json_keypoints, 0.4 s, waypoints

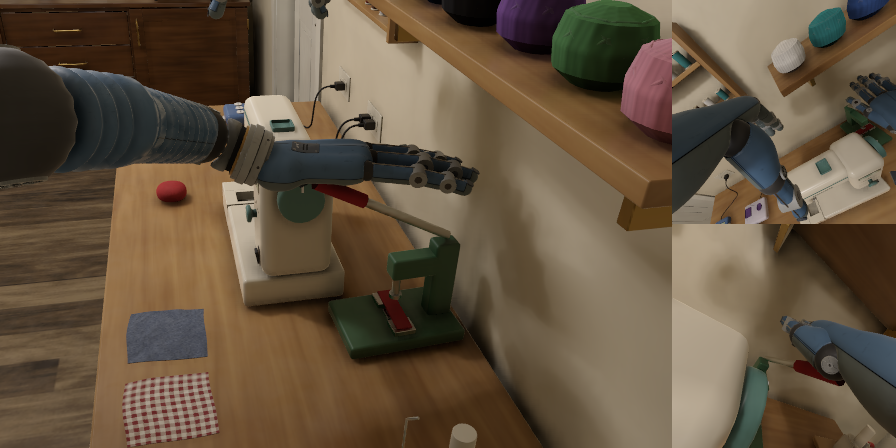R 902 9 214, 50 -12 -86, 84 -19 51, 45, tips 92 166 118, 47 229 154, 8 245 162, -30 231 155. L 785 339 491, 0 0 -100, -100 0 0, 154, tips 26 17 196, 37 -167 198, 7 -168 200, -22 -169 194. Camera 606 -823 739, 23 83 -51, 97 -24 4
{"right": {"points": [841.7, 24.0, 316.6, 874.2, 15.4, 196.9, 928.8, 2.8, 230.5], "thumb": [91.8, 165.8, 118.1], "index": [47.2, 229.2, 154.1], "middle": [7.5, 244.9, 162.3], "ring": [-30.4, 231.0, 155.4]}, "left": {"points": [785.7, 339.6, 610.9, 698.7, 339.4, 491.0, 872.3, 339.5, 490.7], "thumb": [26.4, 17.3, 196.4], "index": [37.1, -167.1, 198.5], "middle": [7.1, -167.7, 199.5], "ring": [-22.1, -168.6, 193.7]}}

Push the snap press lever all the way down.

{"right": {"points": [811.9, 21.9, 241.5, 852.5, 12.5, 124.4, 904.5, 0.4, 161.4], "thumb": [91.7, 165.8, 118.1], "index": [47.2, 229.2, 154.0], "middle": [7.5, 244.8, 162.4], "ring": [-30.3, 230.4, 155.8]}, "left": {"points": [784.9, 339.9, 611.1, 697.8, 339.6, 491.3, 871.4, 339.7, 490.8]}}
